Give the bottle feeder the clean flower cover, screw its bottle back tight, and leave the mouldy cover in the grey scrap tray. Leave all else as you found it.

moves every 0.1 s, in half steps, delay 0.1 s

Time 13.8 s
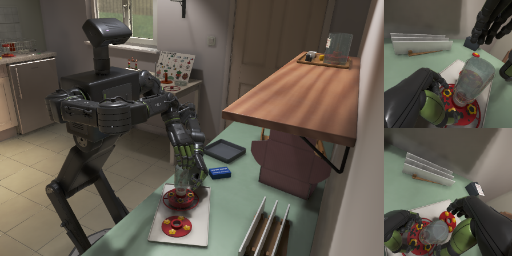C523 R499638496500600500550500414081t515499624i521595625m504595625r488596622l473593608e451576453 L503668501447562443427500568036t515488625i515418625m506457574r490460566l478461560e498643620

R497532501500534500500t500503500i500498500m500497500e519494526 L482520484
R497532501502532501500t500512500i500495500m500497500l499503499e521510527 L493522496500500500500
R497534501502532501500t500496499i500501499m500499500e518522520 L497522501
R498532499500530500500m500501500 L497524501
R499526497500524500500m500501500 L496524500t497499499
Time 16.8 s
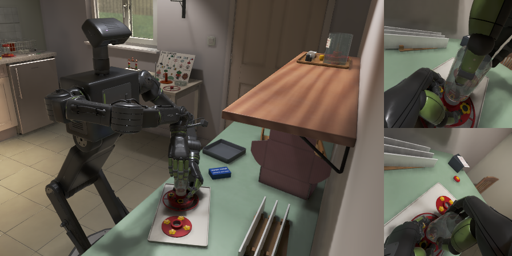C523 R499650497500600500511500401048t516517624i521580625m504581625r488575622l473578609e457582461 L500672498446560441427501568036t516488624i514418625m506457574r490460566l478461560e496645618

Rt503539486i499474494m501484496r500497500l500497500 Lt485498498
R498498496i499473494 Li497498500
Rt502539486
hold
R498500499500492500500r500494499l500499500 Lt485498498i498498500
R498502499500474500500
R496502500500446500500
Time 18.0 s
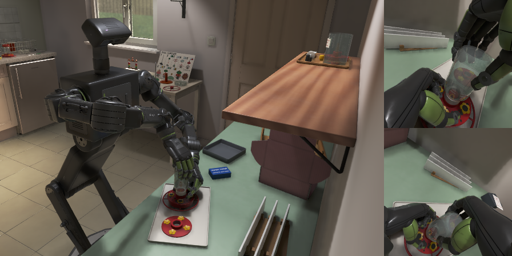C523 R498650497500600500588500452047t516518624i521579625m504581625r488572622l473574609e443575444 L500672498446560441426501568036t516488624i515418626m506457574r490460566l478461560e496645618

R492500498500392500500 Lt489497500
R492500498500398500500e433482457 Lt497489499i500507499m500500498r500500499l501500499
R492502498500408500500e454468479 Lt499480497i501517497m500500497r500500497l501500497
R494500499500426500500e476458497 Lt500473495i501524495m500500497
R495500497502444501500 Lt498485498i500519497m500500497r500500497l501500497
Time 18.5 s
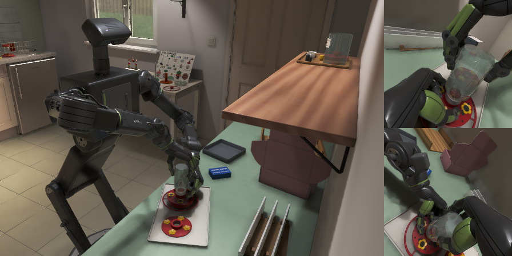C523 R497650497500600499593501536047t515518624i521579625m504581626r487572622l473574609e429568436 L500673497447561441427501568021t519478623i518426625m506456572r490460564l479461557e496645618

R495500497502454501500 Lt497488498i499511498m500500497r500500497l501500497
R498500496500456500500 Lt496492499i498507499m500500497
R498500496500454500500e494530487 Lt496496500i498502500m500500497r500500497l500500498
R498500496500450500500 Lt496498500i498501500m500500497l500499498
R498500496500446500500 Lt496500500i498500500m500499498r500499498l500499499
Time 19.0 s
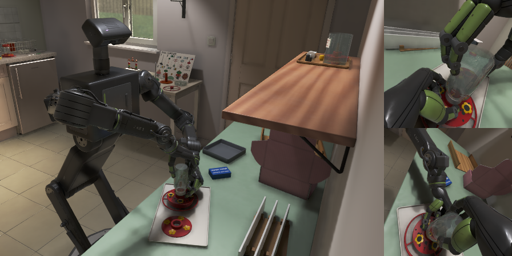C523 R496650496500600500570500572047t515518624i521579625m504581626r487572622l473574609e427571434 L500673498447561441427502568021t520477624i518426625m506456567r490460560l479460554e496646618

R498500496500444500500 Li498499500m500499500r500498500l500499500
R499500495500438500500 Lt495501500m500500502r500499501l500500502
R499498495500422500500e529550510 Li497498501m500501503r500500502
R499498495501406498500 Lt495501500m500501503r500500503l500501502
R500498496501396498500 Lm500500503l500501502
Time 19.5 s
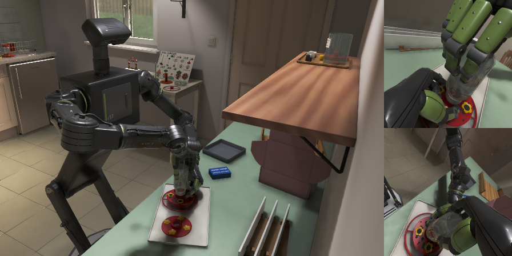C523 R496650495500600500511500599047t515518624i521579625m504581626r487572622l473574609e433587435 L500673498447561441427502568023t520479624i518426625m506457569r490459561l478460555e496646618

R500498496498392499500e575520557 Lr500500502
R502498497498392499500 Lt495501500i497498500m500500502r500500502l501500502
R502498497498392499500e578500573
R502498497500390500500 Li497497500m500500501
R504498498498394499500t501540486m501484496r501496499 Lm500500501
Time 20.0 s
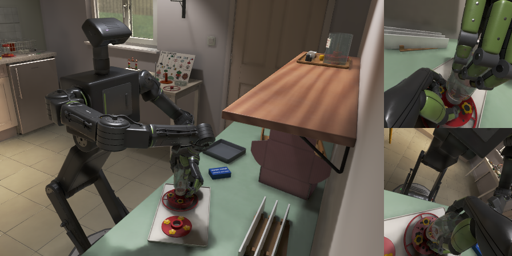C523 R497649494500600501423500563047t515518624i521579625m504581626r487572622l473574609e452590453 L500673497447561441427502568023t520479624i518426625m506457572r490459564l479461558e496646618

R503498499497414501500e541494560
R501498498497438501500 Lr500500501
R501498498498468499500
Ll500500501
R498498499500498500500
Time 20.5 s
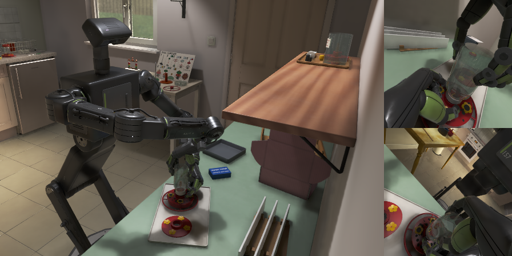C523 R498649494500600500402500521047t515518624i521579625m504581626r487572622l473574609e458589462 L500673498447561441427502568023t520478624i518425625m506457572r491459565l479461558e496645618

hold
hold
R497498501498504499500t500529492i500482497m501489498r500497499 L495524504
R497498501498510499500t500509499i500495500m500497500r500499500
R496498502500520500500t500499500i500501500m500501500r500501500l500501500 L497528505
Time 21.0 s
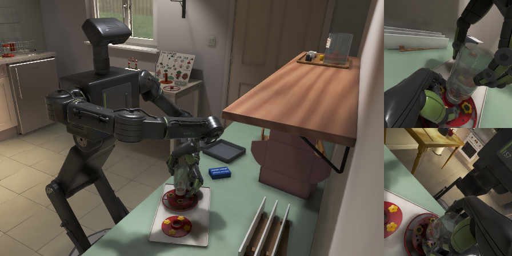C523 R498649494500600499403500524048t514517624i522579626m504581626r487573622l473574609e458589462 L500673498447560441427502568023t520479624i518425625m506457572r491459565l479461559e496645618

R496500502501536498500t501497500i499504500m500503500r500504500l500504500e486500477
R495500501501566498500t500495500i499506500m500505500r500507500l500507500
R495500501500594500500t500486499i499514499m500511499r500515500l500513500e454500437 L495528504
R496500500500608500500i500508500m500506500r500513500
R497498498501610498500t500494500i500502500e430498423
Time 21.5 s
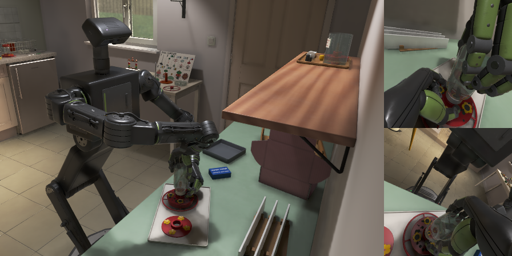C523 R497649496500600499438501578072t515504624i521591625m504590625r487586622l472587610e449590449 L500673498447560440427503568023t520479624i518426625m506457572r490459565l479461559e496645618

R497498498501610498500m500499500l500502500
R496498500501610498500t500503501l500503499e418478434
R497498501501608498500
R499498502504604498500e437456462
R501498503504588498500e458438481
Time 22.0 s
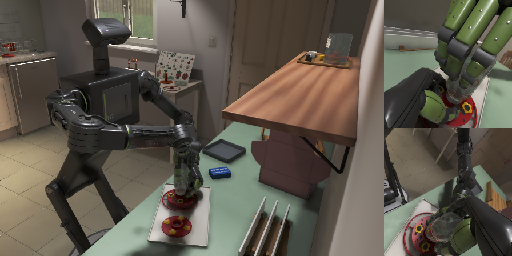C523 R497649496500600499532501595069t515505625i521589626m504589625r487589622l473589609e431583434 L500673498447560440427502568023t520479624i518426625m506457572r490459565l479461559e496645618

R502498501501568498500
R500500500500560500500
R501500503501556498500e505414526
R499500502501550498500
R500498500502544501500e510444530
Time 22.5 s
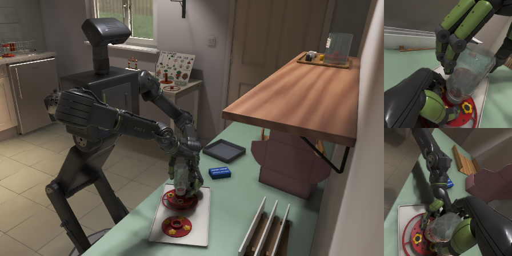C523 R497649496501600499577500564069t515505625i521589626m504589625r487589622l473589609e429562438 L500673498447560440427502568023t520479624i518426625m506457572r490459565l479461559e496645618

R500498500502540501500e501492505
R501500498500540500500
R501498498501542498500
R503500499500558500500
R503498499500580500500e526532504
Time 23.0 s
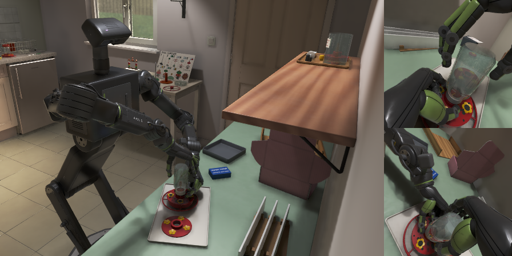C523 R497650496500600499596500527069t515505625i521589626m504589625r487589622l473589609e430566437 L500673498447560440427503568023t520479624i518425625m506457572r490459565l479461559e496645618

R504498500501596498500
R505498499502604497500e565516544
R504500498501608498500
R504500498500610500500e576510567
R501500498502610501500
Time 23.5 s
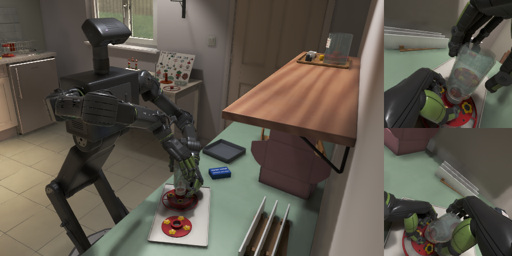C523 R498649496501600500578499437069t515505625i521589626m504589625r487589622l473589609e446571449 L500673498447560440427503568023t520479624i518425625m506457572r490459565l479461559e496646618

R501500498502610501500e562518568
R499502497502600501500
R498500499499578502500
R497500498499552502500
R498500496500524500500
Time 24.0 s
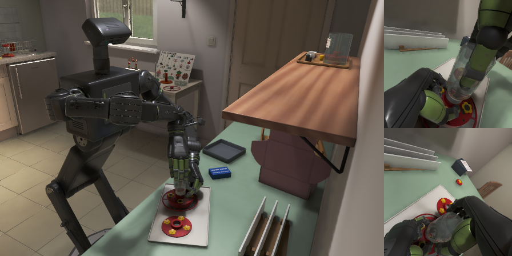C523 R498649496501600499510499401069t515505625i521589626m504589625r487589622l473589609e457576462 L500673498447560440427503568023t520479624i518425625m506457572r490459565l479461559e496645618

hold
hold
hold
R500498500t500509500i500490500m500489500r500490500l500491500
Rt500510500i500489500m500488500r500488500l500490500
Rt500510500i500489500m500488500r500488500l500491499
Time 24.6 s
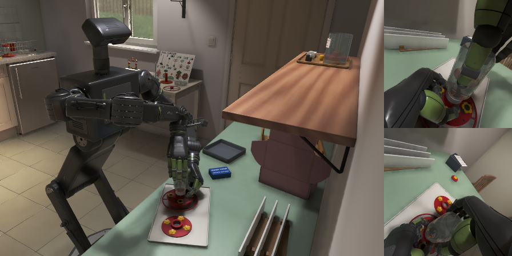C523 R498649496501600499508499400059t515509625i521583626m504584626r487584622l473584610e457577462 L500673498447560440427503568023t520479624i518425625m506457572r490459565l479461559e496645618

Rt500509500i500489500m500493500r500490500l499492499
Rt500501500i500499500m500499500r500496500l499497500
Rt501512498i500494499m500496499
Rt502529493i500486497m500492497
Rt504541487i499477495m501487496
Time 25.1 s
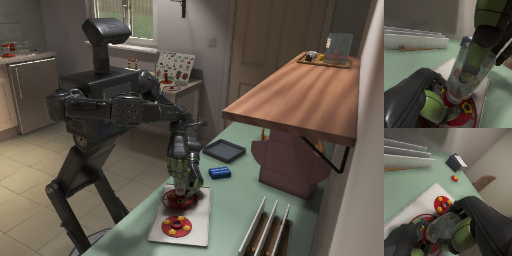C523 R498649496501600499508499400048t515516625i521578626m504579626r487574622l472576609e457577462 L500673498447560440427503568023t520479624i518426625m506457572r490459565l479461559e496645618

hold
Rt503540486i499473493m501482496r500496500l501496500
hold
hold
hold
R498498499502478501500r501494498
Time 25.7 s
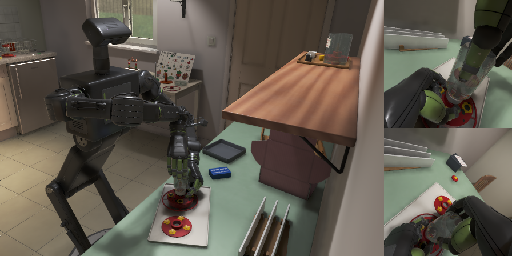C523 R498649496501600499508499400046t515517624i522578626m504579626r487571622l473572609e457577462 L500673498447560440427503568023t520479624i518425625m506457572r490459565l479461559e496645618

R500498500502450501500e484480483
R499498502500422500500
R498498503500402500500
R496498502500392500500e442478437
R496496502502392501500
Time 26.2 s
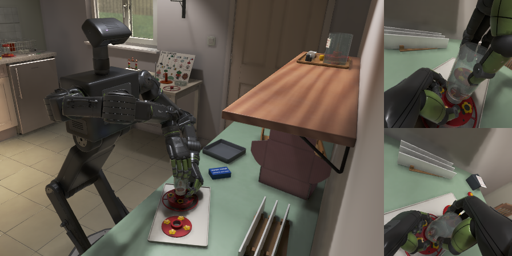C523 R498649496500600499565499424046t515517624i521578625m504579626r487570621l473572609e448571451 L500673498447560440427503568023t520479624i518425625m506457572r490459565l479461559e496646618

R495496501502390501500e424488433
R495498501500392500500
R495498501500398500500e434488455
R493498500502404501500
R495498501502420501500e469468493
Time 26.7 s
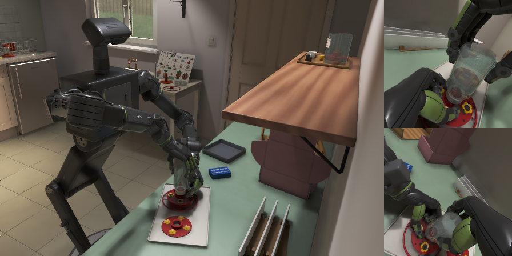C523 R497649496500600499600500502046t516517624i522578625m504579626r487570621l473572609e433569438 L500673497447560440427503568023t520479624i518426625m506457572r490459565l479461559e496645618

R495498501502440501500e492454514
R495498501500454500500
R496498500500458500500e502482508
R496498500501460503500e496520488
R497498498501456503500
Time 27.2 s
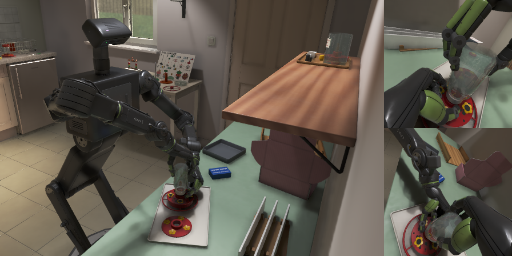C523 R497649496501600500581500559046t516517624i521578625m504579626r487570621l473572609e428562438 L500673497447560440427502568023t520479624i518426625m506457572r490459565l479461559e496646618

R497498498499448502500
R497498498500442500500
R497498498502440501500
R495498497499428502500e523554505
R496498495497410501500
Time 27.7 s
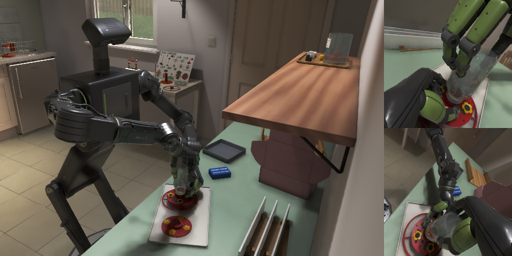C523 R497649496500600500548500587046t516517624i522578625m504579626r487570621l473572609e428579433 L500673497447560440427503568023t520479624i518426625m506457572r490459565l479461559e496646618

R498498496500396500500e560538536
R498498496500390500500
R499498495497390501500
R500498496497390501500e578504573
R500496496499390502500
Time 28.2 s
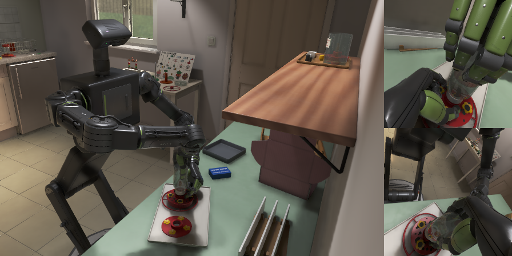C523 R497649495500600500451500587046t516517624i521577625m504578626r487569621l473572609e448589448 L500673497447560440427503568023t521479624i518426625m506457572r490459565l479461559e496646618

R500496496500390500500t502541486m501483495r500497500
R500494496498404499500e544490562
R499494497498426499500
R499494497498454499500
R499494497500480500500r501498499
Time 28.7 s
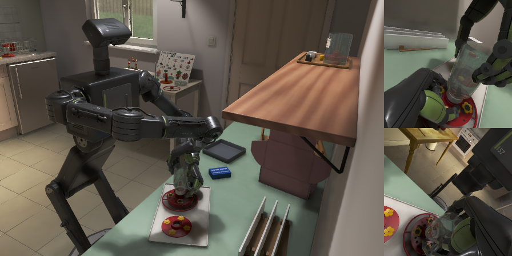C523 R497648495500600500402500521046t515517624i522577625m504578626r487569622l473572609e458588462 L500673497447560440427503568023t521479624i518426625m506457572r490459565l479461559e496646618

hold
hold
R498494499498504499500t501530492i499482496m501488497
R496496500498510499500t500509499i500495500m500496500r500499500
R496496500500522500500t500499500i500501500m500501500r500501500l500501500
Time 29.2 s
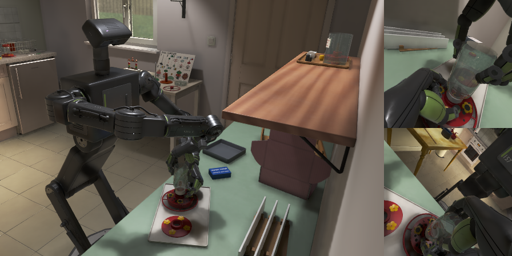C523 R497648495500600500402500518047t515516624i522577625m504579626r488570622l473572609e458588462 L500673497447560440427503568023t521479624i518426625m506457572r490459565l479461559e496646618

R496498500502538501500t501497500i500504500m500504500r500504500l500504500
R497498501501566498500t501495500i500506500m500506500r500507500l500507500e471500459
R496500500501594498500t501486499i499515499m500514499r500518500l500518499
R497500498500608500500t501488499i499509500m500508499r500515500e440502426
R496500500502612501500t500495500i499504500m500503500r500511500e431496425 Le497500498
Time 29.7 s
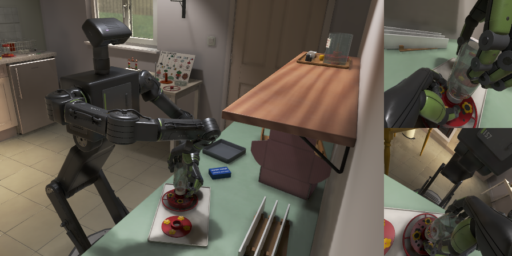C523 R497648495500600500428500569068t515505624i521589625m504589626r488583622l472586609e449589450 L500673497447560440427503568023t521479624i518426625m506457572r490459565l479461559e496645618

R497498501501612498500t500501500m500498500
R496500502501610498500t499503500e417482433
R498498503501612498500t500502500 Le498508499
R498500503503608499500 L496528507
R502496504502590497500e456440480
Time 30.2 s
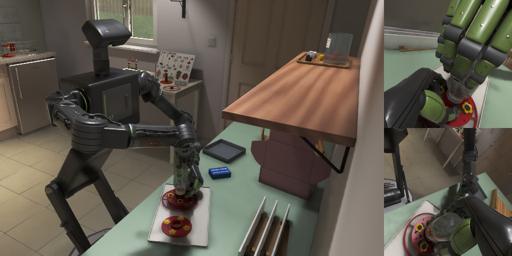C523 R496648495499600499522501598070t515504624i521589626m504589625r488589622l473591608e430581434 L500673498447560440427503568023t520479624i518425625m506457572r490459565l479461559e496646618

R501502503501572498500
R501498503500566500500e494416517
R501500503502556501500e507406535
R501498503503542499500
R500500500500534500500e518424548
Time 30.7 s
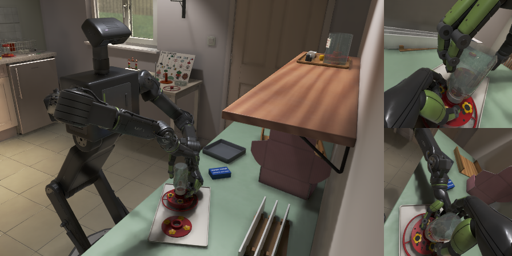C523 R497648496500600500575500567069t515504624i521589626m504589625r488589622l473591608e429560440 L500673497447560440427503568023t521479624i518425625m506457572r490459565l479461559e496646618

R500500500500532500500e518442544
R500500500502530501500
R500500500502530501500
R501498498500532500500
R501498498500538500500e492556467
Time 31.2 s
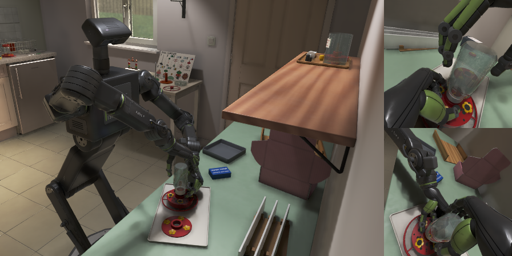C523 R497648496500600500590500543069t515504624i521589626m504589625r488589622l473591608e430557442 L500673497447560440427503568023t521479624i518425625m506457572r490459565l479461559e496646618

R501498498500560500500
R504500498500582500500
R505498499501598498500
R504500500500606500500e569512549
R503500499500610500500
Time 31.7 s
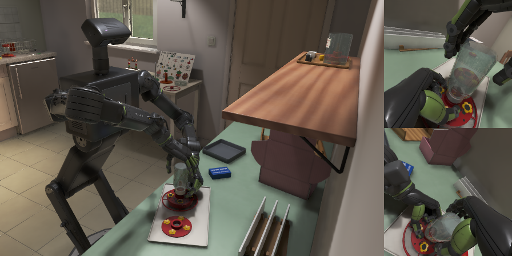C523 R497648496500600501597500476069t515504624i521589626m504589625r488589622l473591608e439567444 L500673497447560440427503568023t521479624i518426625m506457572r490459565l479461559e496646618

R503500499500612500500e576506572
R501500498499610502500
R499500497499610502500e560518567
R498502499501594503500
R498500499501570503500e527504540
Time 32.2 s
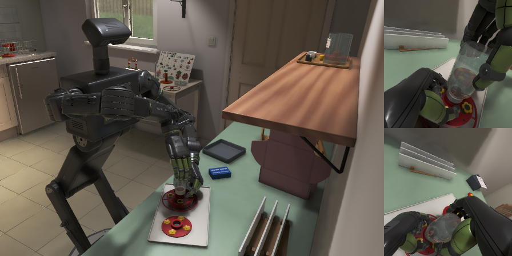C523 R498648496501600500532500405069t515504624i521589626m504589625r488589622l473591608e455571460 L500673497447560440427503568023t521479624i518425625m506457572r490459565l479461559e496645618

R498500496499540502500
R499498497
R498500499500502500500
hold
Rt500504500i500498500m500496500r500497500l500497501
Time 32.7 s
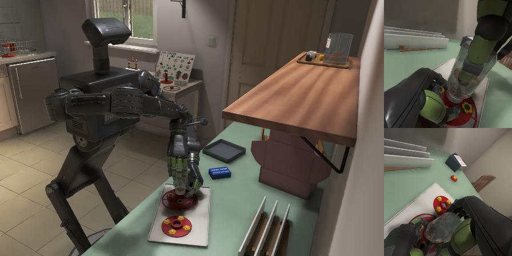C523 R498648496500600500507500400069t515504624i521589626m504589625r488589622l473591608e456571464 L500673497447560440427503568023t521479624i518425625m506457572r490459565l479461559e496646618

R499500497t500513500i500489500m500488500r500489500l500485501
Rm500488500r500489500l500486501
Rt500512500i500489500m500488500r500488500l500489500
Rt500501500i500495500m500498500r500495500l500498499
Rt501518497i500491498m500495498
